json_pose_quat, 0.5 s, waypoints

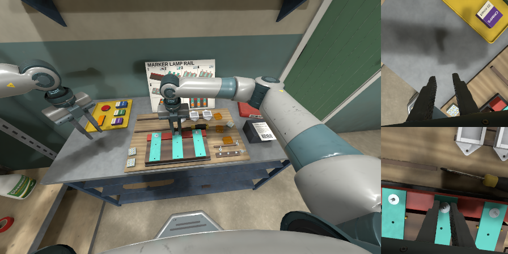R 545 19 71, 0 0 -100, -1 -100 0, 21. L 517 368 148, 0 0 -100, 78 -62 0, 33. Base. Camera 133 -7 580, 65 -7 -76, -11 -99 0
{"right": {"position": [0.545, 0.019, 0.071], "rotation": [0.002, 1.000, -0.003, -0.001], "gripper": 0.021}, "left": {"position": [0.517, 0.368, 0.148], "rotation": [0.000, -0.900, -0.436, 0.001], "gripper": 0.033}, "base": [0.000, 0.000, 0.000]}

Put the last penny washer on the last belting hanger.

{"right": {"position": [0.545, 0.019, 0.064], "rotation": [0.001, 1.000, -0.003, -0.001], "gripper": 0.018}}
